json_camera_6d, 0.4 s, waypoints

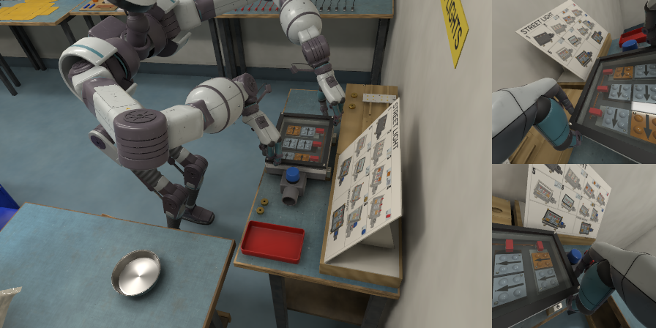R 85 -26 1226, 12 72 69, 48 56 -67, 26, tips 18 26 153, 22 91 154, 9 54 79. L 317 -173 1331, 14 71 69, -49 -56 68, 25, tips 18 -26 153, 22 -88 154, 9 -54 79. Base. Camera 1769, -12 -69 -71
{"right": {"position": [0.085, -0.026, 1.226], "rotation": [0.871, -0.410, 0.271, 0.476, 0.564, -0.675], "gripper": 0.026, "thumb": [0.018, 0.026, 0.153], "index": [0.022, 0.091, 0.154], "middle": [0.009, 0.054, 0.079]}, "left": {"position": [0.317, -0.173, 1.331], "rotation": [-0.863, 0.428, -0.269, -0.486, -0.555, 0.675], "gripper": 0.025, "thumb": [0.018, -0.026, 0.153], "index": [0.022, -0.088, 0.154], "middle": [0.009, -0.054, 0.079]}, "base": [0.000, 0.000, 0.000]}

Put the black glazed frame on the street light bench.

{"right": {"position": [0.086, -0.042, 1.215], "rotation": [0.869, -0.416, 0.269, 0.479, 0.562, -0.674], "gripper": 0.011, "thumb": [0.027, 0.043, 0.150], "index": [0.025, 0.072, 0.150], "middle": [0.009, 0.056, 0.079]}, "left": {"position": [0.311, -0.184, 1.316], "rotation": [-0.867, 0.423, -0.263, -0.478, -0.559, 0.678], "gripper": 0.010, "thumb": [0.026, -0.044, 0.149], "index": [0.025, -0.071, 0.150], "middle": [0.009, -0.056, 0.079]}, "base": [0.000, 0.000, 0.000]}
